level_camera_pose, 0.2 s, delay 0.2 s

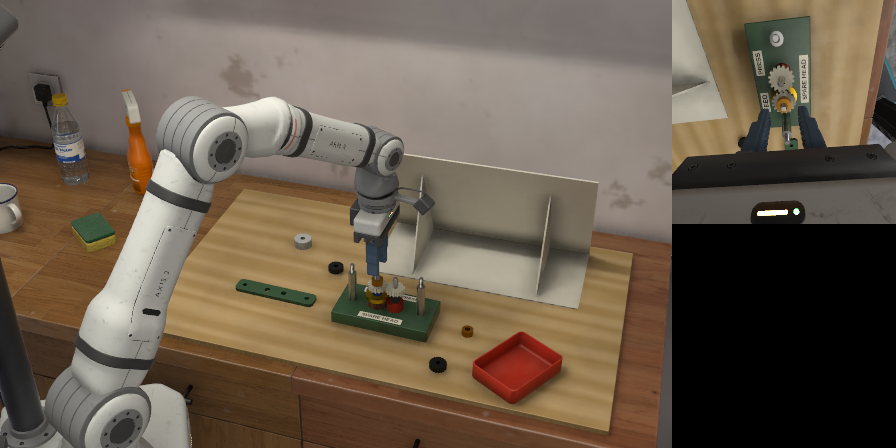R 50 944 1308, 0 100 0, -36 0 -93, 33. Base. Camera 1077, -1 55 83, 100 2 0
R513736577500600500464500407033 B500500500

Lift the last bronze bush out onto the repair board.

R513744577
